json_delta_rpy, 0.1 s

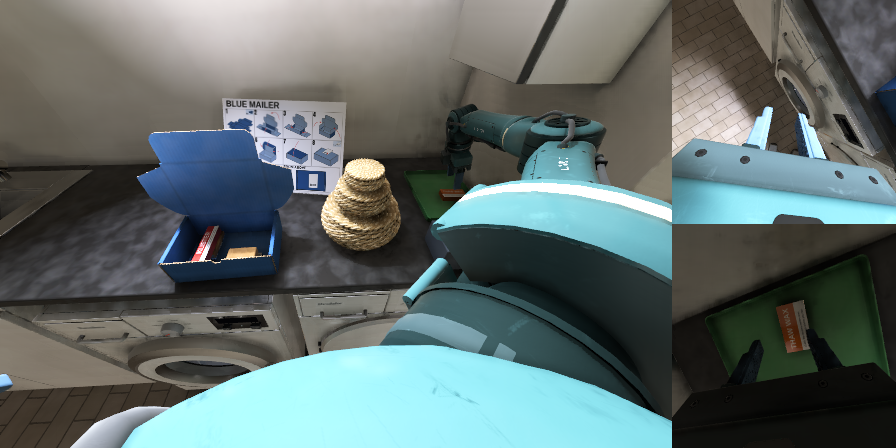R 292 -788 71, -12 -26 -96, -70 71 -11, 61. L 442 250 125, 43 4 -90, 10 -99 1, 33. Base. Head -43 44. Camera 89 -56 485, 53 -49 -69, -68 -73 0

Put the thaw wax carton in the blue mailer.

{"right": {"position": {"x": -3.1, "y": 4.4, "z": -11.9}, "rotation": {"roll": -0.4, "pitch": -0.4, "yaw": 1.5}}}
